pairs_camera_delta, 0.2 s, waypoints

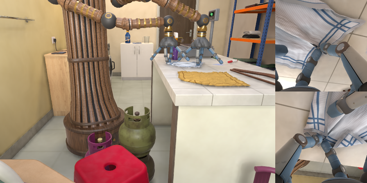R 233 -226 1406, 6 96 29, -53 28 -80, 2, tips 0 -9 179, 146 0 157, 0 12 179, -146 0 158. L 435 -201 1329, 1 95 32, 53 -28 80, 1, tips 0 10 179, 146 0 157, 0 -11 178, -146 0 157. Camera 1072, 0 -95 -31

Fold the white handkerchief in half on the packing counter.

R: position x=-1 y=+3 z=+1 rotation rx=+0.0 ry=+0.0 rz=+0.2 grip=-2 thumb thumb_x=+0 thumb_y=+5 thumb_z=+0 index index_x=+0 index_y=+0 index_z=+0 middle middle_x=+0 middle_y=-5 middle_z=+0 ring ring_x=-1 ring_y=+0 ring_z=+0 | L: position x=+0 y=+3 z=+2 rotation rx=+0.1 ry=-0.1 rz=+0.1 grip=-1 thumb thumb_x=+0 thumb_y=-5 thumb_z=+0 index index_x=+0 index_y=+0 index_z=+1 middle middle_x=+0 middle_y=+4 middle_z=+0 ring ring_x=+0 ring_y=+0 ring_z=+0
